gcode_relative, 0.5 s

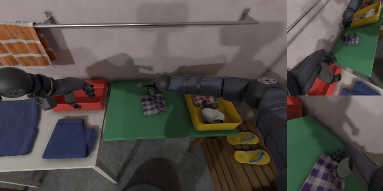R 610 -43 836, -4 6 -100, 99 15 -3, 36, tips 15 21 124, 21 72 125, 4 72 125, -12 73 122, -27 75 109. L 438 228 1013, 7 -5 -100, -79 60 -8, 43, tips 15 -18 124, 21 -76 125, 4 -76 125, -13 -76 122, -28 -79 109. Base. Head 0 50. Camera 127 0 1418, 64 0 -77, 0 -100 0

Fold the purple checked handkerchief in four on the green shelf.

T1 G91 G1 X-2.6 Y-0.1 Z-3.1 A0.0 B1.0 C0.5 S24.5
T1 M100 (thumb) 0.8 11.1 -1.5
T1 M100 (index) 0.0 -5.5 -1.0
T1 M100 (middle) 0.0 -2.1 -0.4
T1 M100 (ring) 0.1 -6.7 0.0
T1 M100 (little) -0.9 -6.3 0.0
T2 G91 G1 X0.0 Y0.0 Z0.0 A0.0 B0.0 C0.0 S43.5
